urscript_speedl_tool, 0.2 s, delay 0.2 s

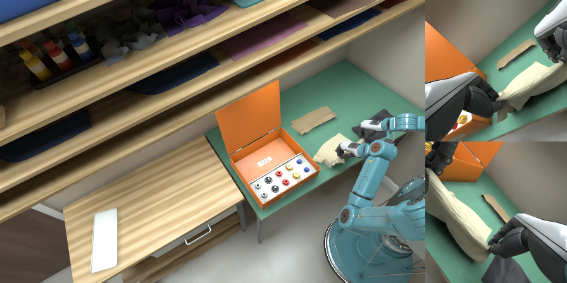R 582 1093 671, -1 100 0, -63 0 77, 0, tips 14 42 124, 21 52 126, 4 42 123. L 451 1053 547, 0 100 -1, 64 -1 -77, 0, tips 16 -47 121, 19 -56 125, 5 -50 123. Base. Camera 1178, -13 83 55, 99 16 0

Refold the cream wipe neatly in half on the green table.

speedl(in_tool([0.002, 0.048, 0.021, 0.00, 0.00, -0.02]), a=5) # right
rq_move(255) # right
set_thumb([0.000, 0.000, 0.000]) # right
set_index([0.000, 0.000, 0.000]) # right
set_middle([0.000, 0.000, 0.000]) # right
speedl(in_tool([-0.004, -0.072, 0.026, 0.04, 0.00, -0.03]), a=5) # left
rq_move(255) # left
set_thumb([0.000, 0.000, 0.000]) # left
set_index([0.000, 0.000, 0.000]) # left
set_middle([0.000, 0.000, 0.000]) # left
set_base([0.000, 0.000, 0.00])
